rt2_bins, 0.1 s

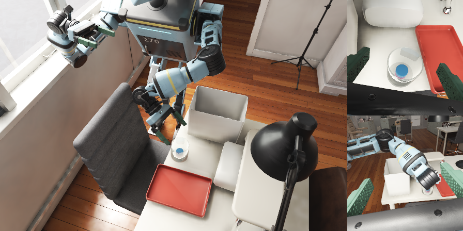R 461 -106 1159, 10 99 -11, 99 -8 15, 110. L 615 246 881, 24 77 -59, 95 -31 -1, 110. Camera 1159 403 1669, -61 -19 -77, -30 95 1

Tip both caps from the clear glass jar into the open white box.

0 128 128 128 128 128 128 0 131 130 126 130 127 130 0
